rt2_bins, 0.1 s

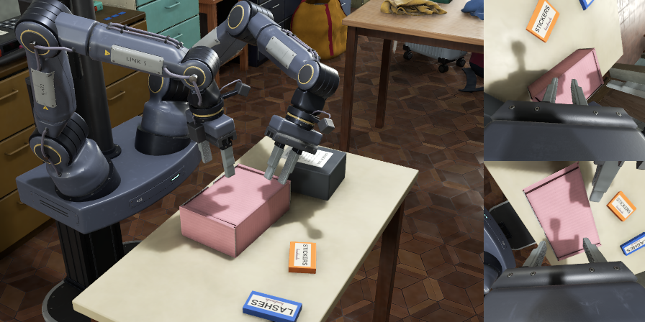R 474 -113 944, 6 12 -99, 96 -28 2, 73. L 572 -36 908, -13 -50 -86, -50 -71 49, 26. Base. Camera 1189 -977 1594, -52 69 -50, 81 59 -2

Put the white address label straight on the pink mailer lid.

0 141 125 128 135 124 140 162 123 136 128 119 130 139 195 128 128 128
